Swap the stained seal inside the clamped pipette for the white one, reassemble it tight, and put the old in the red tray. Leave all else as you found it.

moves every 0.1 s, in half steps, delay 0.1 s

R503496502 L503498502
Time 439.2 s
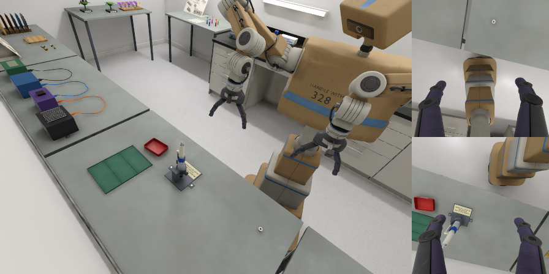C543 R536625413500600500589500455126t500426646i500574647e532534464 L612632366500600500411500545126t500575646i500426647e665545362

B501496497
B502485490
B503471479
R495500504 B504457469
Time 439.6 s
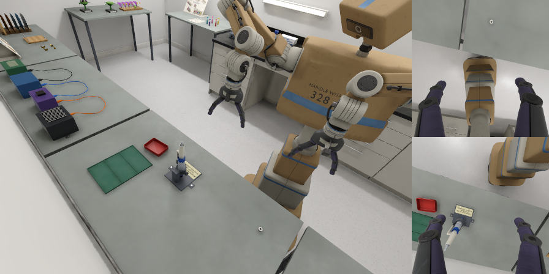C543 R531625417500600500588500452126t500426646i500574647e527534469 L606632368500600500412500548126t500575646i500426647e657545364

B506446461
B506439457
B506439456
B506439457
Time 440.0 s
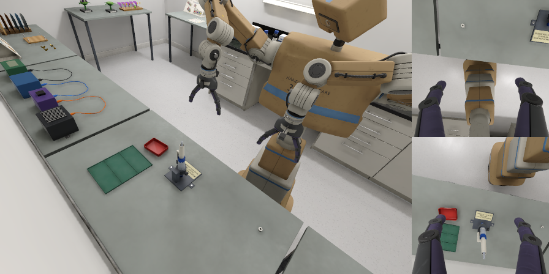C543 R506625442501600500582500442126t500426646i500574647e509534493 L574632384500600500418500558126t500575646i500426647e627545373

B506445461
B505455468
B503468477
B502484488
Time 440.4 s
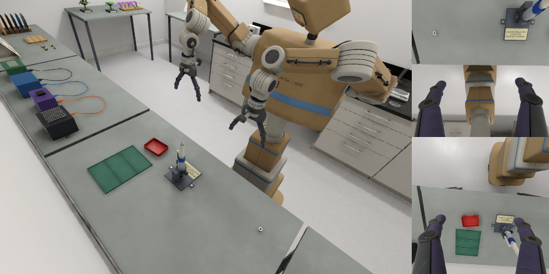C543 R489625463501600500576499435126t500426646i500574647e498533513 L552632399501600500424501565126t500575646i500426647e604545382

B503493491
B508492483
B515484468
B521476454
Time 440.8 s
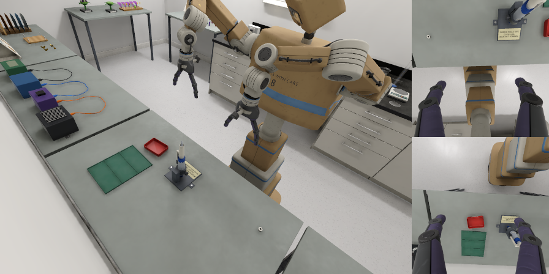C543 R486624468500600500573501431126t500426646i500574647e495534519 L545631402500600500428499569126t500575646i500426647e594545383

B526469441
B531463431
B534460425
B535459422
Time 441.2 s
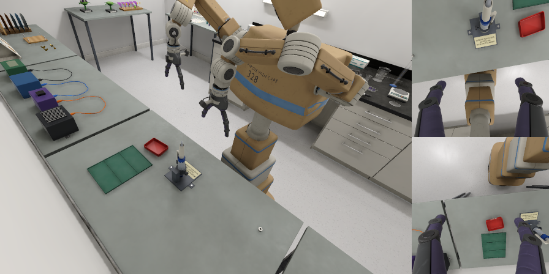C543 R469625494500600500558500419126t500426646i500574647e489534541 L515632417500600500442500581126t500575646i500426647e560546390

B532461426
B530463430
B527467438
B523474450
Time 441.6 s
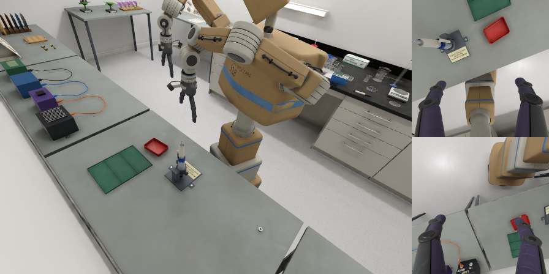C543 R459625523500600500541500409126t500426646i500574647e487534565 L488632439500600500459500591126t500575646i500426647e528545402

B517482464
B510490479
hold
hold
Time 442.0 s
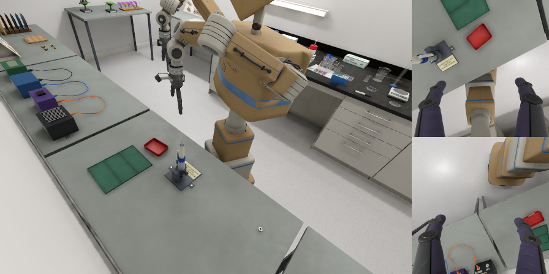C543 R456625533500600500535500406126t500426646i500574647e488533573 L480632447500600500465500594126t500575646i500426647e516545407

hold
hold
hold
hold
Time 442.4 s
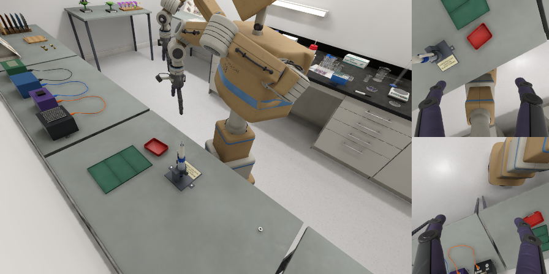C543 R456625532500600500535500406126t500426646i500574647e488534573 L480632446500600500465500594126t500575646i500426647e517545408

R502494501497500501500 L504496498
R499490506495502501500
R492486514492506502500e516502521
R487484522486506504500e523502528
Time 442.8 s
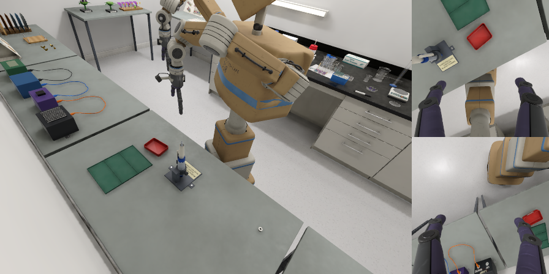C543 R455624534500600496533497406126t500426646i500574647e490534576 L480631446500600500465500594126t500575646i500426647e517545407

R482482527481508505500e530508539
R480482530476508505500e534518548
R479482532473508507500e537526552
R479484532468506507500e539534556
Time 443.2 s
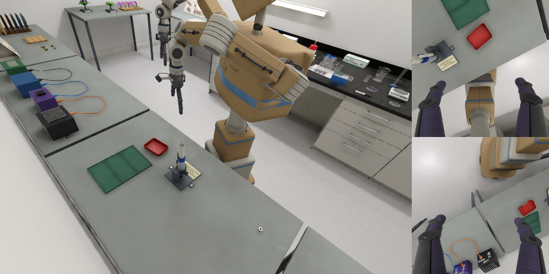C543 R450621539496598480528482406126t500426646i500574647e497537586 L480631446500600500465500594126t500575646i500426647e517545407

R476488530463504511500e541546557
R474494524458502512500e538560557
R474500517456498516500e533572554
R476506505455492518500e522580545
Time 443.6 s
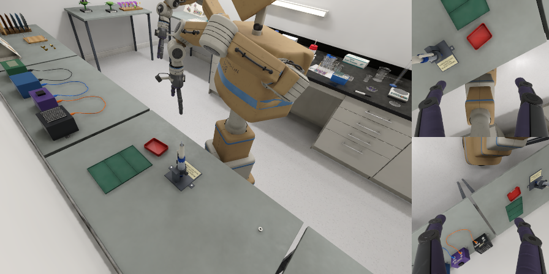C543 R444620544488587453530458415126t500426646i500574647e506549598 L480631446500600500465500594126t500575646i500426647e517545407

R476512490454488519500e511592537
R471514474452484523500e499594525
R470516457454480526500e486598512
R471516439458476528500e470594499
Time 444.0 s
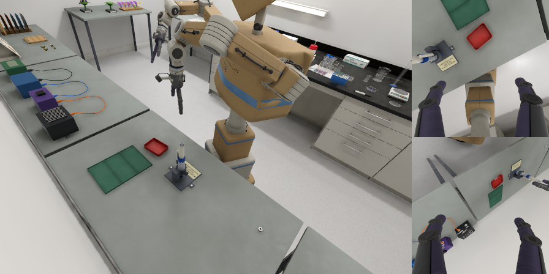C543 R438622539483564425547438437126t500426646i500574647e506568604 L480631446500600500465500594126t500575646i500426647e517545407

R471512420461472530500e457590486
R470508408466470534500e447578471
R474498399471468537500e436560462
R479492395477466540500e430544454
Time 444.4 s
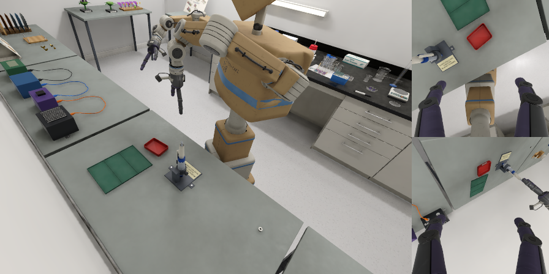C543 R431624521490541409572440465126t500426646i500574647e496583599 L480631446500600500465500594126t500575646i500426647e517545407

R484486393481464540500e430526445
R486482397485466542500e430512442
R490476406492468542500e435500441
R495474414494470541500e441488442
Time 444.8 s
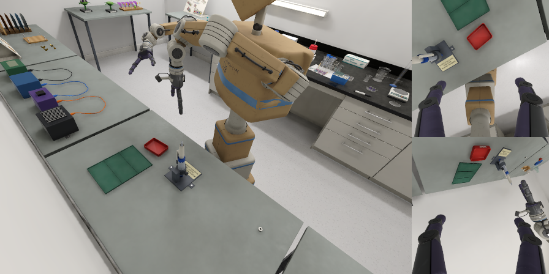C543 R428620500504529404592461492126t500426646i500574647e482586587 L480631446500600500465500594126t500575646i500426647e517545407

R497474426498474538500e452476448
R496476440499476537500e455474450
R497476450501478533500e463472453
R498478460503482530500e471474459
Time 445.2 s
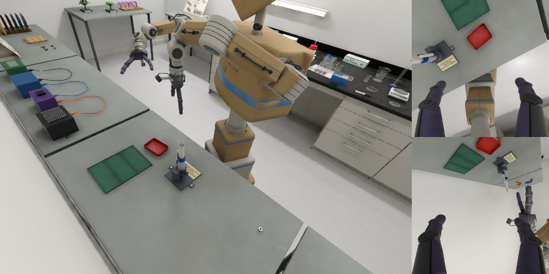C543 R427616487514530406599486510126t500426646i500574647e473581578 L480631446500600500465500594126t500575646i500426647e517545407

R499480469502486524500e479474469
R501486479502490517500
R501490487503494511500
hold
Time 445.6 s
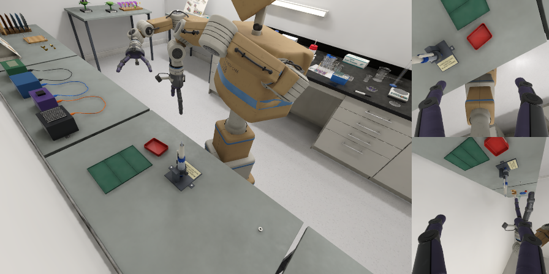C543 R426614482517534407598499518126t500426646i500574647e471577573 L480631446500600500465500594126t500575646i500426647e517545407

hold
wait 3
R505494499
R508492498
hold
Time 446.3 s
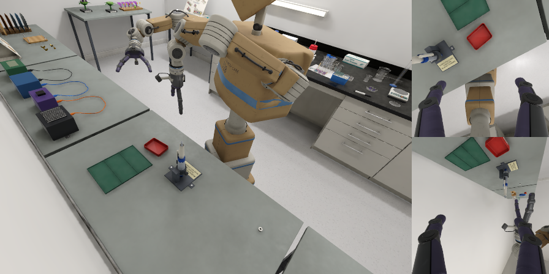C543 R426613482517534408598499518126t500426646i500574647e471577573 L480631446500600500465500594126t500575646i500426647e517545407

hold
hold
hold
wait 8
R513500489t500510500i500490500 L502498485500502500500t500489500i500511500
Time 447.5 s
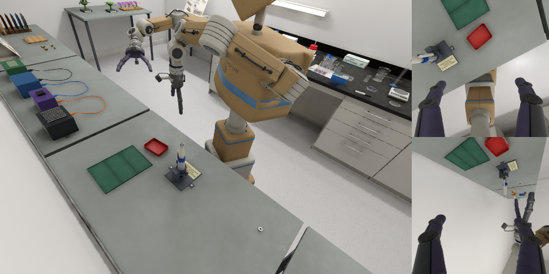C543 R427613482517534408598499518126t500426646i500574647e471577574 L480631446500600500465500594126t500575646i500426647e517545407

R525506478502502501500t500512500i500488500 L498500468500506500500t500488500i500512500
R542512460503502502500t500511500i500489500 L493500445500512500500t500489500i500511500
R555518446503502502500t500508499i500490499 L488500426500516500500t500492499i500510499
R564522438504504500500t500506500i500489500 L485500415500518500500t500493500i500511500
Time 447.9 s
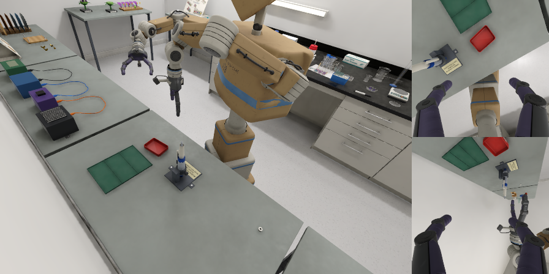C543 R434616475516536408599500517105t500439646i500560647e471578574 L478632437500600500472500596105t500561646i500440647e517545400

R566522435504504500500t500506500i500489500 L486500413500518500500t500494500i500511500
R569524434506504501500t500506500i500488500 L485500412500518500500t500494500i500512500
R569524434506504501500t500507500i500489500 L485500412499518502500t500494500i500512497
R569524434504504500500t500507500i500489500 L485500412499520502500t500493500i500512493
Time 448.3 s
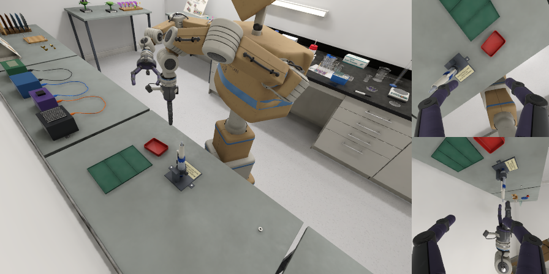C543 R447621461513540409599500514083t500447646i500547647e470581572 L474632419500600500485500599083t500553646i500454646e519544390

R568524436504504500500t500508500i500488500e482514464 L486500413500520500500t500492500i500513487
R569524434504504500500t500508500i500488500e480510458 L486500413500518500500t500492498i500512486
R566524435506504501500t500508500i500488500 L485502415500518500500t500492495i500510490
R567524433t500508500i500488500 L485502412499518502500t500492492i500503496
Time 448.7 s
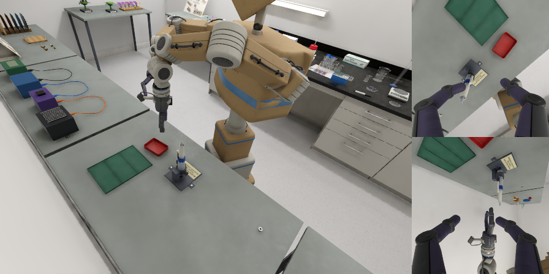C543 R460627448510543410599500511061t500456646i500533647e467584565 L471633401501600500498500600057t500543644i500470632e521544383

R568524436504504500500t500508500i500495500 L484500414499518502500t500491489i500502499e500518477
R567524437504504500500t500512500i500494500 L485500415499518502500t500489489i500502500
R568524436506504501500t500512500 L486500413500518500500t500490492
R566524435506504501500t500508500i500499500 L488500418500518500500t500492499i500510496
